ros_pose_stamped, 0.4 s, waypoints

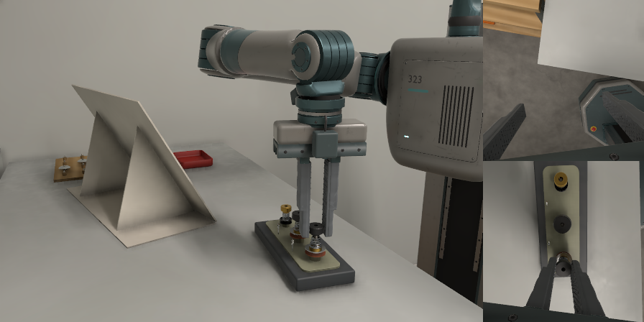R 569 58 82, 0 0 -100, -83 56 0, 24. L 446 372 197, 0 0 -100, 0 -100 0, 128. Base. Camera 1051 489 361, -60 -76 -26, -79 62 -1
right_pose: {position: {x: 0.5689, y: 0.0579, z: 0.0817}, orientation: {x: -0.470, y: 0.883, z: 0.000, w: 0.000}}
right_gripper: {position: 0.0241}
left_pose: {position: {x: 0.4455, y: 0.3723, z: 0.1975}, orientation: {x: 1.000, y: 0.000, z: -0.001, w: 0.001}}
left_gripper: {position: 0.1280}
base: {forward: 0.0000, left: 0.0000, turn_left: 0.000}

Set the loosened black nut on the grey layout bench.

right_pose: {position: {x: 0.5689, y: 0.0579, z: 0.0817}, orientation: {x: -0.492, y: 0.870, z: 0.000, w: 0.000}}
right_gripper: {position: 0.0000}
left_pose: {position: {x: 0.4458, y: 0.3716, z: 0.1965}, orientation: {x: 1.000, y: 0.000, z: 0.000, w: 0.000}}
base: {forward: -0.0002, left: 0.0004, turn_left: 0.000}
